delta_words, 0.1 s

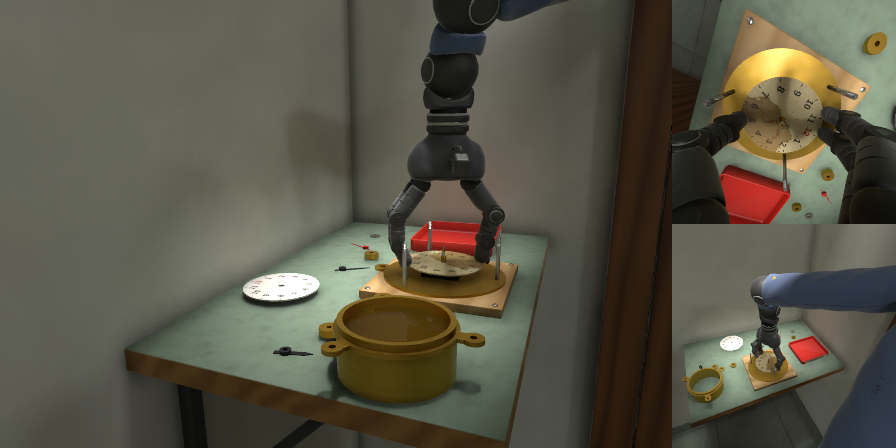R 156 224 734, -2 100 1, -100 -2 2, 96, tips 0 -60 177, 15 58 178, -15 58 178. Base. Camera 279, -1 23 97, 100 3 0

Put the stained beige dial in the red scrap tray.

R right 1 down 1 tipaway 0 close 7t500505500i500495500m500495500 B500500500
